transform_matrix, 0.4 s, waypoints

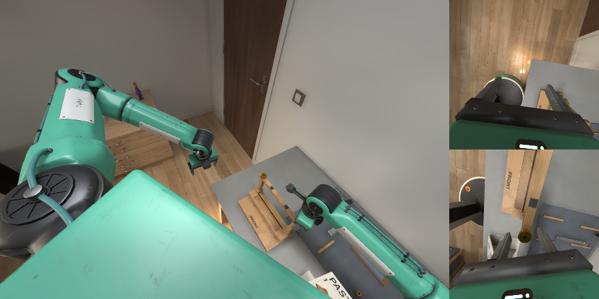R 441 -101 260, 0 0 -100, 99 -13 0, 56. L 417 342 312, 8 15 -98, 86 -51 -1, 97. Base. Head 32 50. Camera 120 43 933, 54 34 -77, 53 -85 0
right matrix: 0.129 0.992 0.003 0.441 0.992 -0.129 0.004 -0.101 0.005 0.003 -1.000 0.260; gripper: 0.056
left matrix: 0.503 0.861 0.081 0.417 0.847 -0.509 0.153 0.342 0.173 -0.008 -0.985 0.312; gripper: 0.097
base: 0.000 0.000 0.000
head: 0.562 0.872

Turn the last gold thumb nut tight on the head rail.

right matrix: -0.065 0.998 0.000 0.441 0.998 0.065 0.004 -0.101 0.004 0.001 -1.000 0.260
left matrix: 0.499 0.862 0.083 0.417 0.848 -0.506 0.155 0.342 0.176 -0.007 -0.984 0.311
base: 0.000 0.000 0.001
